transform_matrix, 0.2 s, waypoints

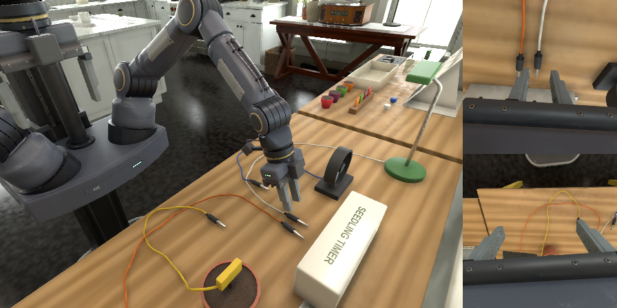R 354 -131 349, 0 0 -100, 0 100 0, 110. L 659 168 56, 34 -2 -94, 7 100 0, 31. Base. Camera 833 -281 529, -51 64 -58, 80 60 -3
right matrix: -1.000 0.000 -0.002 0.354 0.000 1.000 0.000 -0.131 0.002 0.000 -1.000 0.349; gripper: 0.110
left matrix: -0.938 0.068 0.340 0.659 0.065 0.998 -0.020 0.168 -0.341 0.003 -0.940 0.056; gripper: 0.031
base: 0.000 0.000 0.000

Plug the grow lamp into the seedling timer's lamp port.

right matrix: -1.000 0.000 -0.003 0.354 0.000 1.000 0.000 -0.131 0.003 0.000 -1.000 0.349
left matrix: -0.936 0.068 0.344 0.661 0.065 0.998 -0.020 0.167 -0.345 0.004 -0.939 0.052
